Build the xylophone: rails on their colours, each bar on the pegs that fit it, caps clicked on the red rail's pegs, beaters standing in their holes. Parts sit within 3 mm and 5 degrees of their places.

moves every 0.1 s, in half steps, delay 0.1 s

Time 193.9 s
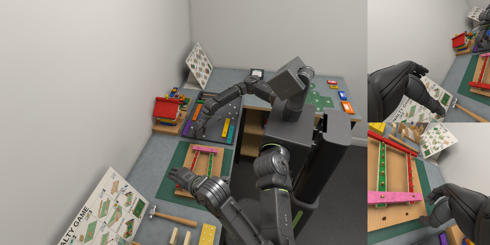C541 R506735492501600499415500448034t513516604i520563606m505563605r492534556l482533550e590681540 L487666361478594526561534429080t513510603i518411604m503410605r489410602l476412586e554683300

R521502666501550502500
R521502666501550502500
R521504666503550500500
R519504667502550499500
R518504666502550499500
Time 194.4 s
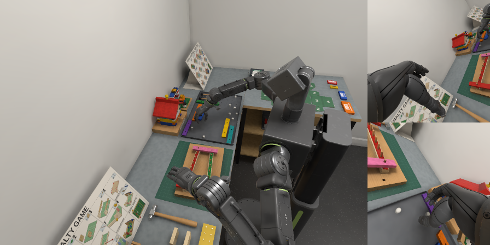C541 R510736531500600499401500486034t513516604i520563606m505563605r492534556l482533550e606678544 L487666361478594526561534429080t513510603i518411604m503410605r489410602l476412586e554683300

R519504667502552499500
R520504665503552500500e506496501
R519508660501550502500e494498499
R517522637501542502500e483504498
R512536610503534500500
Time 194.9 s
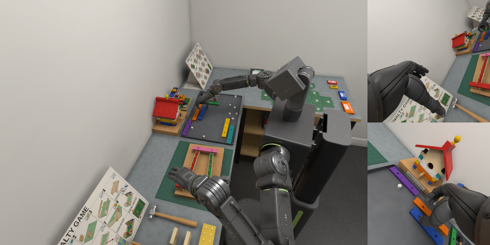C541 R514737562501600499402501519034t513516604i520563606m505563605r492534556l482533550e608678544 L487666361478594526561534429080t513510603i518411604m503410605r489410602l476412586e554683300

R508556571503522500500
R505570541503512500500
R502572516
R501564504
R500542500
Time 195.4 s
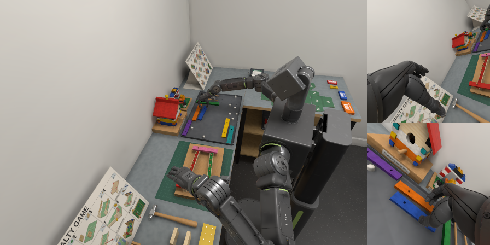C541 R516748578500600499406501534034t513516604i520563606m505563605r492534556l482533550e603682543 L487666361478594526561534429080t513510603i518411604m503410605r489410602l476412586e554683300

hold
hold
hold
hold
hold
hold
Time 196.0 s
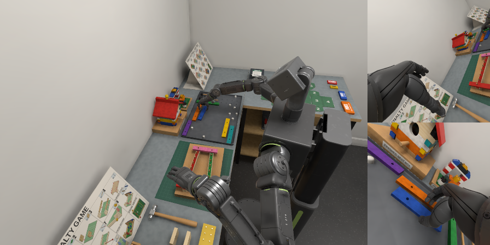C541 R515754578500600500406500534034t513516604i520563606m505563605r492534556l482533550e601685542 L487666361478594526561534429080t513510603i518411604m503410605r489410602l476412586e554683300

R500498497
R499498496
hold
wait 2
R498514501500502500500
R497528502
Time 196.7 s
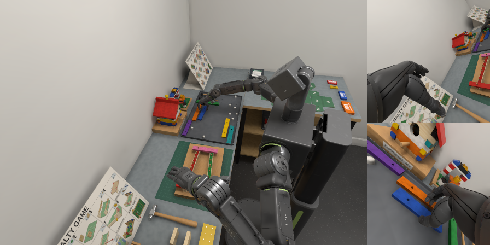C541 R515754578500600500406500534034t513516604i520563606m505563605r492534556l482533550e601685542 L487666361478594526561534429080t513510603i518411604m503410605r489410602l476412586e554683300

R497534502
R500530503
R503520500
R506510498
R509502496
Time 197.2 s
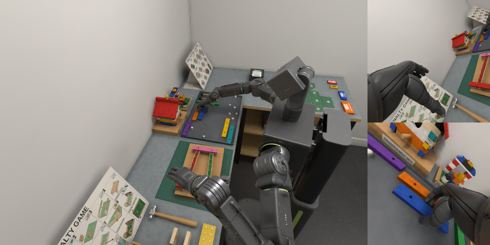C541 R515760578500600499406500535034t513516604i520563606m505563605r492534556l482533550e599688541 L487666361478594526561534429080t513510603i518411604m503410605r489410602l476412586e554683300

R510500497
R508500497
R502504499
R500506500
R500506500
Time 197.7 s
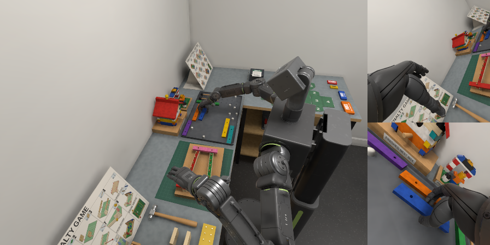C541 R515761578500600500406500535034t513516604i520563606m505563605r492534556l482533550e600688541 L487666361478594526561534429080t513510603i518411604m503410605r489410602l476412586e554683300

hold
R502502499
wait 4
R503500500
hold
hold
Rt501506500i498495500m498500500
Rt501509500i498490499m498491500
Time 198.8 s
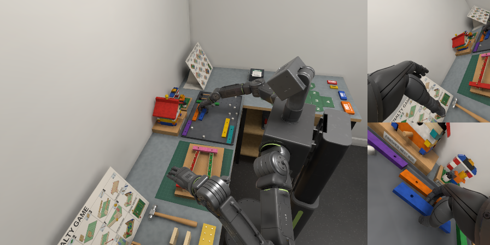C541 R515761578500600500406500535034t513516604i520563606m505563605r492534556l482533550e599689541 L487666361478594526561534429080t513510603i518411604m503410605r489410602l476412586e554683300

Rt501509500m498489500
hold
Rt501510499i499491499m499494500
R502500499t501513499i499490499
Rm500496499
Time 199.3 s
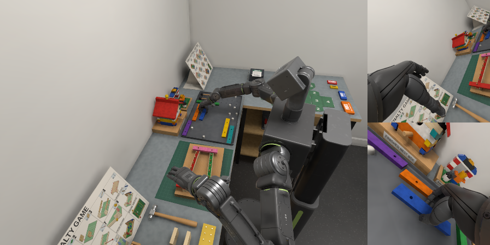C541 R515761578500600500406500535024t513520605i518556606m503556606r492534556l482533550e599689541 L487666361478594526561534429080t513510603i518411604m503410605r489410602l476412586e554683300

Ri499488498
Ri499486496
Ri499485495
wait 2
R503478500
R503454498
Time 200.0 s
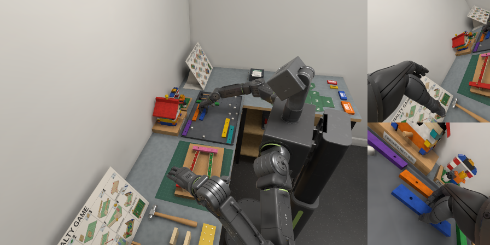C541 R515761578500600500406501535023t513518606i517554606m503555606r492534556l482533550e599688541 L487666361478594526561534429080t513510603i518411604m503410605r489410602l476412586e554683300

R502422496i501500499
R502402486500496500500i502500498e528450517
R501396467500488500500i503501498
R499404441500476500500i502496498m500495499
R496424404500462500500t500511498i500492498m500494498
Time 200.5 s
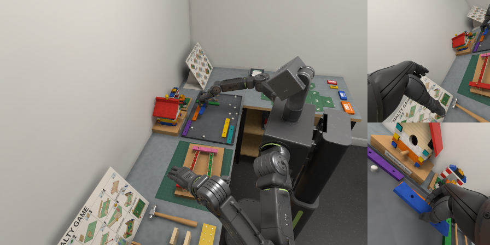C541 R515743573500600500405500530023t514521606i520558605m503557607r492534556l482533550e606679544 L487666361478594526561534429080t513510603i518411604m503410605r489410602l476412586e554683300

R493446373500448500500i498488498
R492466349500438500500
R493478339498434501500
R493488333497432500500i498497500e490498500
R492492332497432500500i498496500
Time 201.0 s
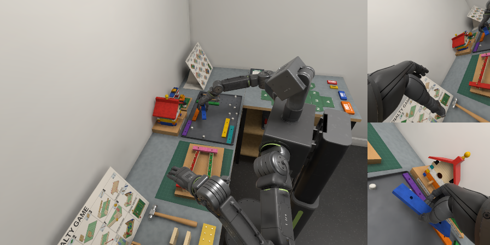C541 R513735548500600501400500494023t513519607i519555605m502555606r492534556l482533550e609677545 L487666361478594526561534429080t513510603i518411604m503410605r489410602l476412586e554683300

R492494332499432498500i497493499
R492494332497432500500i498490498
R492496332497432500500i500488497
R492498332497432500500e432514486
R492500332498430501500e420514480
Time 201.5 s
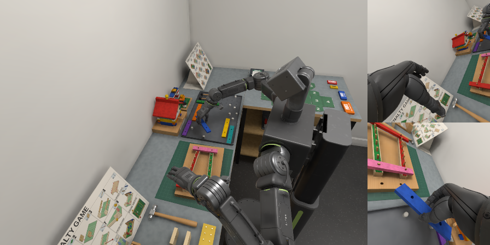C541 R511734510500600501417501444023t513519607i516555606m502555606r492534556l482533550e600679543 L487666361478594526561534429080t513510603i518411604m503410605r489410602l476412586e554683300

R493502333498430501500
R495504332499432498500
R493504333499434498500
R494504338499434498500
R494506348498438501500e396518437
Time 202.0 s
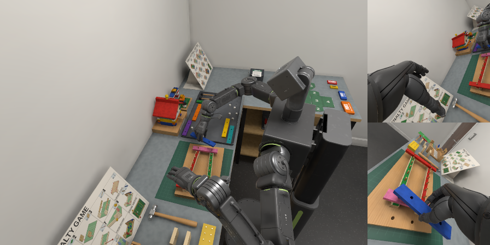C541 R509735475501600501454501411023t513519607i517555606m502555606r492534556l482533550e579684535 L487666361478594526561534429080t513510603i518411604m503410605r489410602l476412586e554683300

R496508371498448501500
R498512400498460501500
R501522437498474501500
R502528466498486501500
R502522489
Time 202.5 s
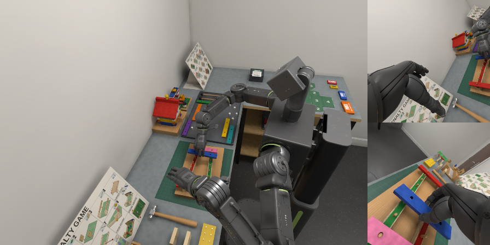C541 R507738456500600501479501402023t513519607i517555606m502555606r492534556l482533550e567686526 L486666360478594526561534429080t513510603i518411604m503410605r489410602l476412586e554683300

R502512496
hold
R503500500500500500500
hold
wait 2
R504502502499498498500
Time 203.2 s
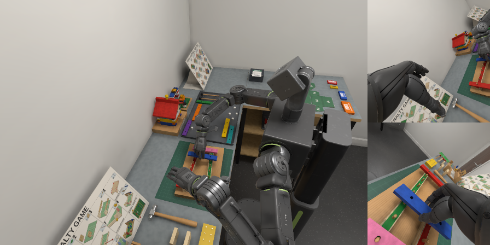C541 R507741454500600500481500402023t513519607i517555606m502555606r492534556l482533550e566688525 L487666361478594526561534429080t513510603i518411604m503410605r489410602l476412586e554683300

R504504502499496496500
R506506501498496494500
R506506501
R504508499
R503510500
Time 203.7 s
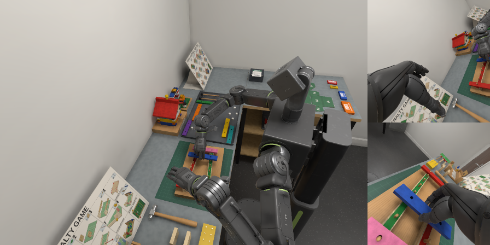C541 R508742455503600500483500402023t513519607i517555606m502555606r492534556l482533550e565689524 L486666361478594526561534429080t513510603i518411604m503410605r489410602l476412586e554683300

R503510500
R503512500
R503512500
R503512500
R501510502
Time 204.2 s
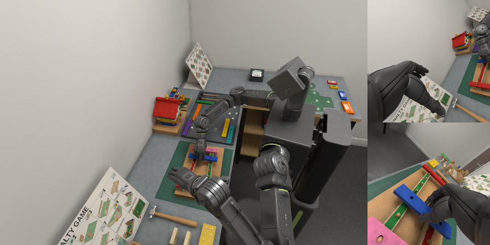C541 R508744454503600500483500402023t513519607i517555606m502555606r492534556l482533550e565690524 L487666361478594526561534429080t513510603i518411604m503410605r489410602l476412586e554683300

R501510502
R501510502
R503512500
R503512500
R503510500
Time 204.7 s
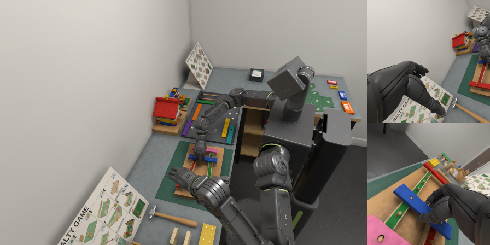C541 R508747455503600500483500402023t513519607i517555606m502555606r492534556l482533550e565692523 L487666361478594526561534429080t513510603i518411604m503410605r489410602l476412586e554683300

hold
hold
hold
Rt498486498i500511500m500512500
Rt498484497i499511500m500511499
Rt499484497
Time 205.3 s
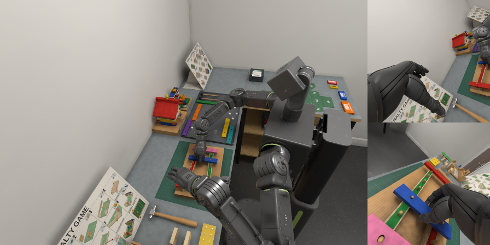C541 R508748454503600500483500402030t513515606i517558606m502559606r492534556l482533550e566693523 L487666361478594526561534429080t513510603i518411604m503410605r489410602l476412586e554683300

Rt499493498i500507500m500505500
Rt499501500i501501499m501500500
Rt499507501i501499499
Rt500509501
Rm500499500
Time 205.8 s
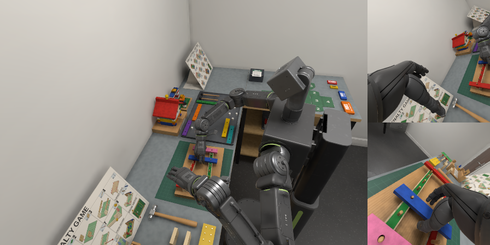C541 R508748454503600500483500402046t511506604i517566606m503565605r492534556l482533550e566693523 L487666361478594526561534429080t513510603i518411604m503410605r489410602l476412586e554683300

Rt501505500
hold
hold
Rt500501500
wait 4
R502498503
hold
hold
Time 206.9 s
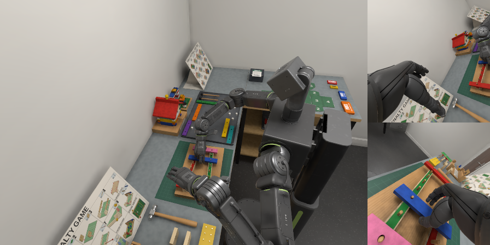C541 R508748455503600500483500402037t512514605i517565605m503565605r492534556l482533550e566693523 L487666361478594526561534429080t513510603i518411604m503410605r489410602l476412586e554683300

R503498500
hold
hold
R503476500t501500500i503499500m502500500
R504454505
R501440529500510500500e511464524
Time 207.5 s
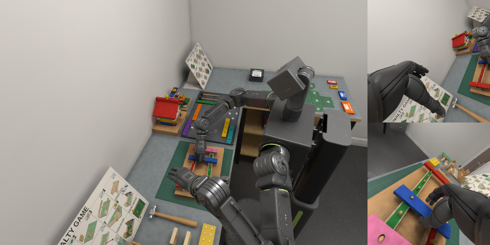C541 R508745455503600499483500402037t512514605i519564605m505565605r492534556l482533550e566691524 L487666361478594526561534429080t513510603i518411604m503410605r489410602l476412586e554683300

R500442557500522500500
R497456600500538500500
R496472632500550500500
R494484654503560500500
R495490661503562500500e585476551
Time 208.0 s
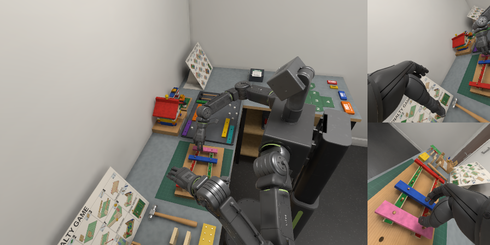C541 R507737472503600499461500408037t512514605i520564605m505565605r492534556l482533550e574686532 L487666361478594526561534429080t513510603i518411604m503410605r489410602l476412586e554683300

R493492662503564500500e579472543
R493492662501564502500
R493494662501564502500
R496496662501564502500
R496498662503564500500
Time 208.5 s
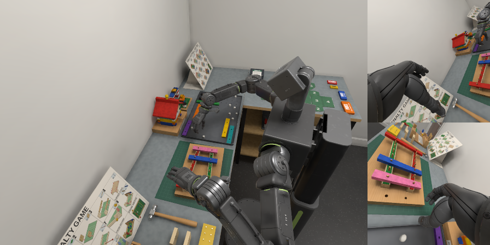C541 R505736506502600498424501435037t512514605i520564605m505565605r492534556l482533550e591681541 L487666361478594526561534429080t513510603i518411604m503410605r489410602l476412586e554683300

R494500664503564500500
R493502662503564500500
R493504662503564500500e514488505
R493506662504564502500
R493506662504564502500
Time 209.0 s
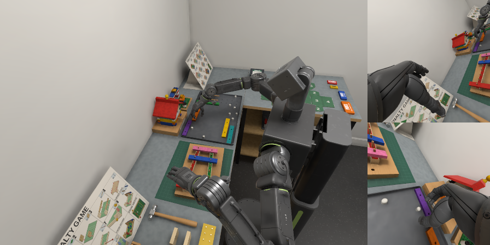C541 R504736540502600498403501476037t512514605i520564605m505565605r492534556l482533550e598680543 L487666361478594526561534429080t513510603i518411604m503410605r489410602l476412586e554683300

R495508661504562502500
R494510654503560500500
R496524630503552500500
R497540600503542500500
R498558564503526500500
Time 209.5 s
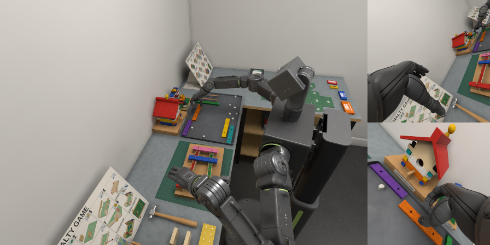C541 R503740573500600499402501521037t512514605i520564605m505565605r492534556l482533550e593681541 L487666361478594526561534429080t513510603i518411604m503410605r489410602l476412586e554683300

R496570535503514500500
R498572514503506500500
R500562503
R502540499
hold
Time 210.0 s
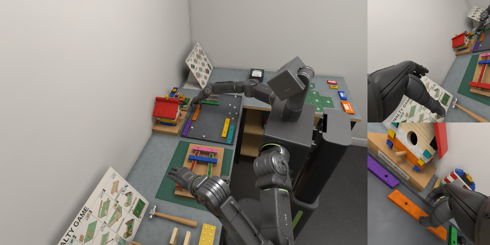C541 R502753578500600500404500528037t512514605i520564605m505565605r492534556l482533550e587688538 L487666361478594526561534429080t513510603i518411604m503410605r489410602l476412586e554683300

R502506499
hold
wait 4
R500498497
hold
hold
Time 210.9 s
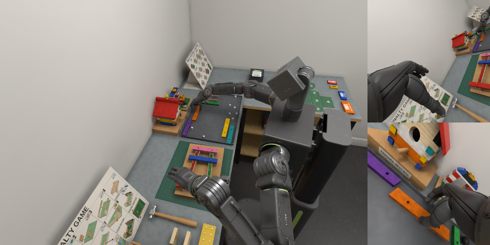C541 R502754578500600500404500527037t512514605i520564605m505565605r492534556l482533550e586688537 L487666361478594526561534429080t513510603i518411604m503410605r489410602l476412586e554683300

hold
R502516499500502500500
R502532499
R502542499
R502538499
R502526499
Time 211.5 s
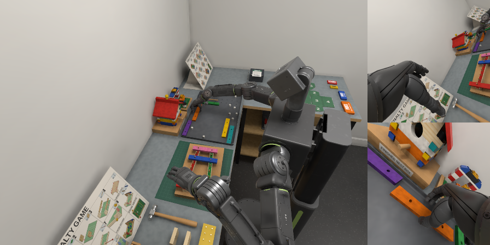C541 R502758577500600500404501528037t512514605i520564605m505565605r492534556l482533550e585691536 L487666361478594526561534429080t513510603i518411604m503410605r489410602l476412586e554683300

hold
hold
hold
hold
Rt501511500i498489500m498489500
hold
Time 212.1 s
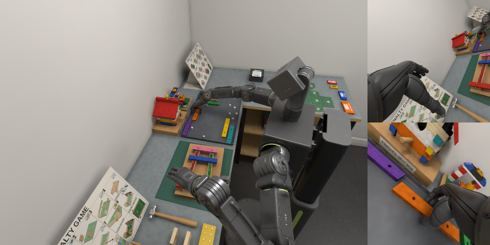C541 R502762577500600500404500528037t512515605i520564605m505564605r492534556l482533550e583693534 L487666361478594526561534429080t513510603i518411604m503410605r489410602l476412586e554683300

Rt501509500i498491500
Rt501507499i499493499m500494499
Rt502513498i498491498m500491498
Rt502518496m501489497
Rt503523494m501488496
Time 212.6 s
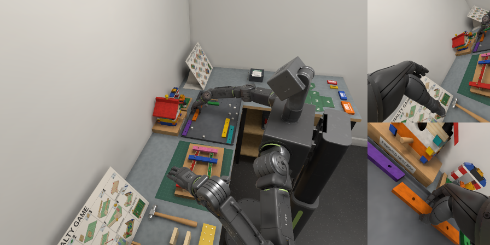C541 R502761577500600500404500528023t513519605i518556606m503556606r492534556l482533550e583693534 L487666361478594526561534429080t513510603i518411604m503410605r489410602l476412586e554683300

Rt503527491m501487494
Rt503529490m501486493
hold
hold
R503474500e510480510
